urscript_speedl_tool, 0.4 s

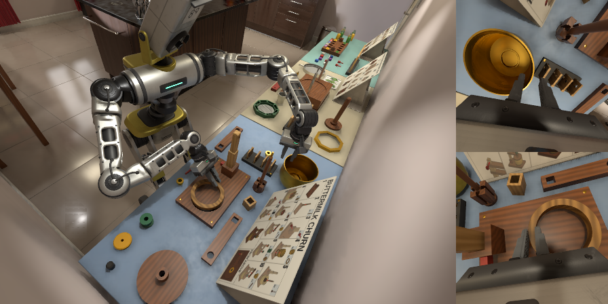R 40 747 498, 53 77 -36, -56 0 -83, 13. L 331 666 593, 0 100 0, -94 0 33, 30. Base. Camera 1581, 9 74 66, 99 -12 0

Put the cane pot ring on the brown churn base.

speedl(in_tool([-0.004, 0.001, 0.013, 0.00, 0.00, 0.00]), a=5) # right
rq_move(255) # right
speedl(in_tool([0.000, 0.000, 0.000, 0.00, 0.00, 0.00]), a=5) # left
rq_move(186) # left
set_base([0.000, 0.000, 0.000])
